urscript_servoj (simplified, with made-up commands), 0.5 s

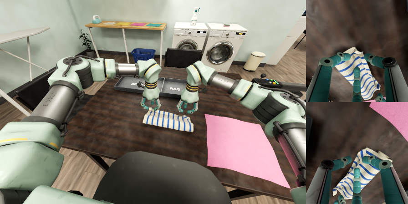R joints 84 19 -84 80 -134 113 22, 564 -81 61, 0 0 -100, -100 -1 0, 30, tips 0 -23 147, 20 11 146, -19 11 147. L joints 95 25 -102 86 -114 95 33, 550 116 59, 0 0 -100, 100 2 0, 39, tips 0 28 147, 24 -13 147, -24 -14 147. Torso joints 242. Base. Camera 108 16 537, 70 14 -70, 20 -98 0
right: servoj([1.4704, 0.3321, -1.4674, 1.3900, -2.3321, 1.9768, 0.3899])
right: rq_move(202)
right: set_thumb([0.000, -0.023, 0.147])
right: set_index([0.020, 0.011, 0.146])
right: set_middle([-0.019, 0.011, 0.147])
left: servoj([1.6545, 0.4279, -1.7888, 1.5016, -1.9841, 1.6604, 0.5746])
left: rq_move(184)
left: set_thumb([0.000, 0.028, 0.147])
left: set_index([0.024, -0.013, 0.147])
left: set_middle([-0.024, -0.014, 0.147])
set_torso([0.242])
set_base([0.000, 0.000, 0.0000])

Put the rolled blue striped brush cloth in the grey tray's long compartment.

right: servoj([1.5815, 0.5010, -1.4564, 1.5997, -2.2679, 2.0769, 0.3931])
right: rq_move(173)
right: set_thumb([0.000, -0.031, 0.147])
right: set_index([0.027, 0.015, 0.146])
right: set_middle([-0.026, 0.015, 0.147])
left: servoj([1.6914, 0.7540, -1.7725, 1.9045, -2.0563, 1.7148, 0.9768])
left: rq_move(95)
left: set_thumb([0.000, 0.052, 0.147])
left: set_index([0.046, -0.026, 0.147])
left: set_middle([-0.046, -0.026, 0.147])
set_base([0.000, 0.000, 0.0002])
